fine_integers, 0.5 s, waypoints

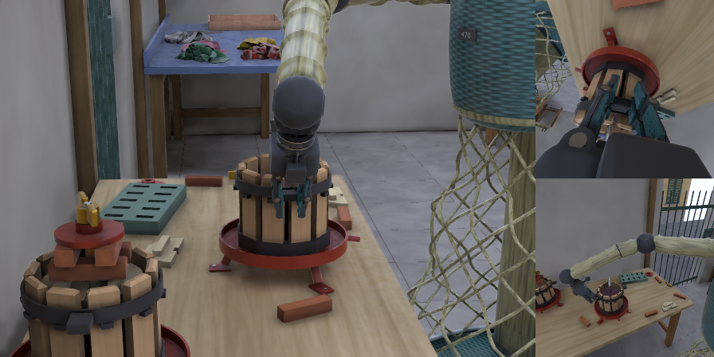R 782 237 907, -17 -44 -88, 93 -37 1, 27. Base. Camera 1421 1437 1363, -42 -86 -29, -90 44 0
78196,23706,90689,23243,15675,-5799,2747,0,0,0

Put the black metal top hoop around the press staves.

78151,23694,90315,23163,15617,-5904,31,-6,0,-2
